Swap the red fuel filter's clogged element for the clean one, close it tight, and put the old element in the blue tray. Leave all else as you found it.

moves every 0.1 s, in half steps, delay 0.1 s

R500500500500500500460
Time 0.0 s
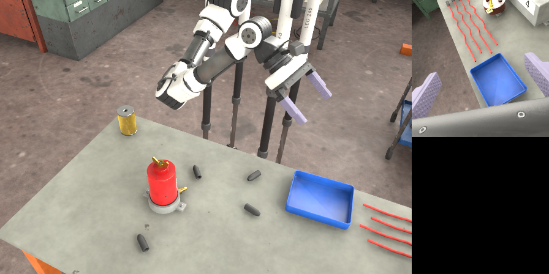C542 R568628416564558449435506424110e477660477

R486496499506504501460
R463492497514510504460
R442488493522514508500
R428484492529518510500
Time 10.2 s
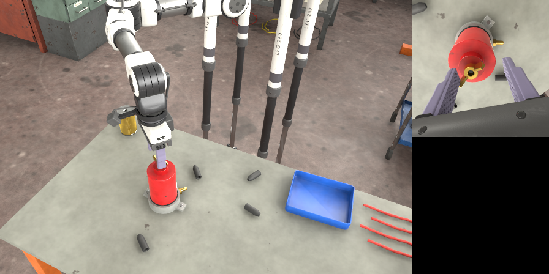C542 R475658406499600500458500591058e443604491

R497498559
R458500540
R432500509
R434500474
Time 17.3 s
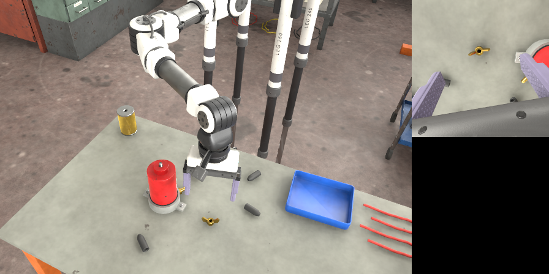C542 R504664384495599485401497516100e459605472

R430448548474512506500e424480584
R420466557473514505500
R418476558473512505500
R416492559473512505500
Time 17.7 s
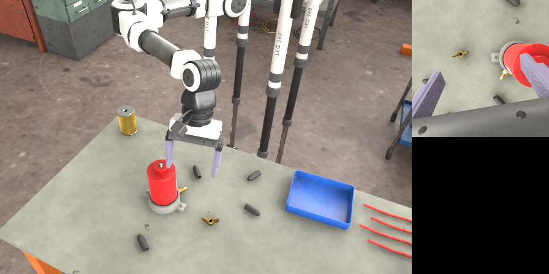C542 R490654394489594468403497525100e444602491

R424506555474512503500
R445528540481508503500
R470540523490504501500
R489532509
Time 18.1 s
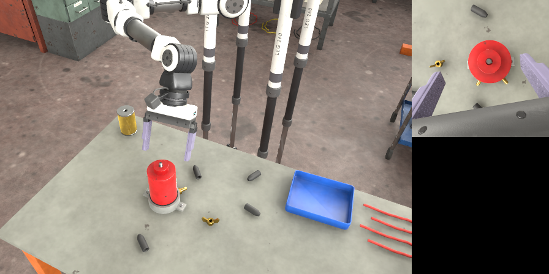C542 R476656404484587454405500531100e435606507

R497514503
R498502501500500500500
hold
R499504498
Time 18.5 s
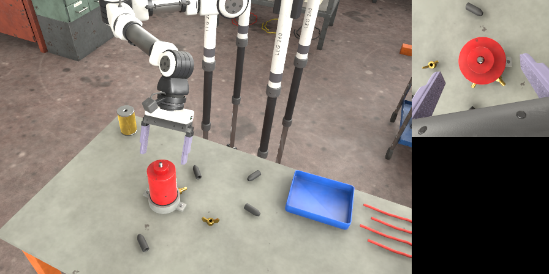C542 R475659404484587453405500532100e435607508

R498528491
R494556484
R492574478
R494576477
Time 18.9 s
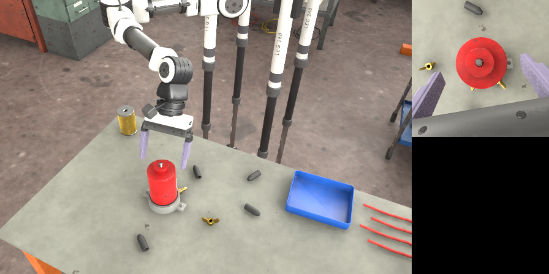C542 R474665403484587453405500532100e435610507

R495560481
R495542488
R498520494
hold
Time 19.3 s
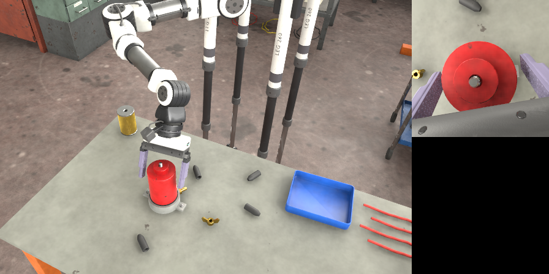C542 R473677399484587454405500532100e437617504

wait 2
R500500500500500500460
R500500500500500500460
R500500500500500500460
hold
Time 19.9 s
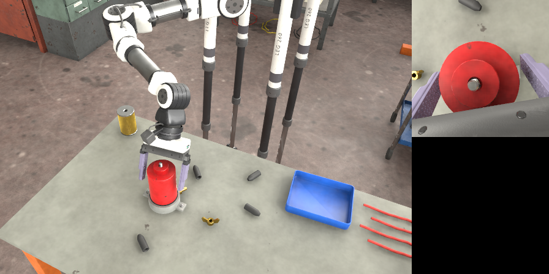C542 R473678399484587453405500532094e437618504

R500500500500500500460
R500500500500500500460
R500500500500500500490
R500500500500500500490
R500500500500500500490
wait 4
R500486500
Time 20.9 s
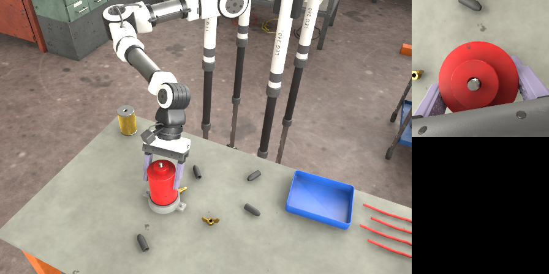C542 R473678399484587453405500532073e437618504

R500468500
R500440500
R498422501
R498410501
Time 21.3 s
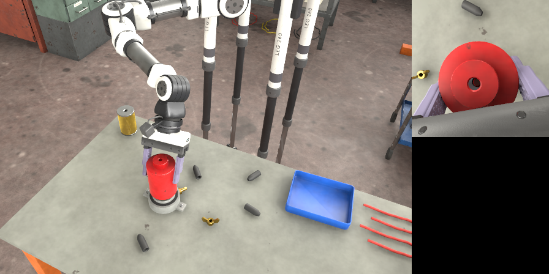C542 R473668399484587453405500532073e436612504

R498408501
R497404500
R488402502500502500500
R459414510500508500500
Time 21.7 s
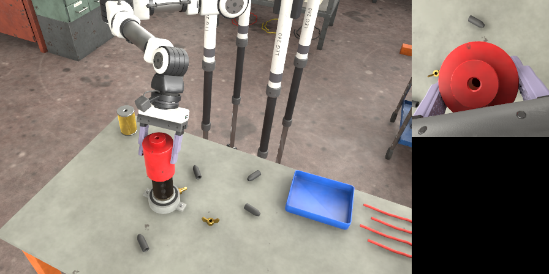C542 R472649399485587453405500532073e436603505

R426434520501516502500
R398464525500520500500
R388488528500522500500
R387516529500522500500
